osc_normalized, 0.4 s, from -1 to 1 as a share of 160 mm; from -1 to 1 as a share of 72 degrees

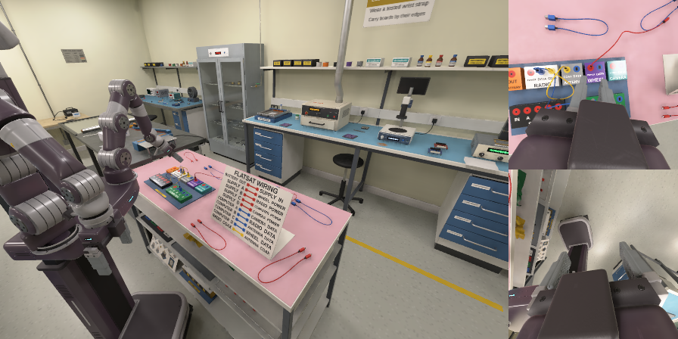R 309 -273 298, 0 0 -100, 0 -100 0, 94. L 218 519 216, 49 31 -82, 55 -83 1, 25. Base. Camera 714 -679 773, -2 88 -47, 100 1 -3

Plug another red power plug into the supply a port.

[0.003, -0.010, -0.004, 0.000, 0.000, 0.000, -1.00, 0.001, -0.010, 0.005, 0.001, 0.000, 0.000, 0.48, 0.211, -0.195, 0.000]
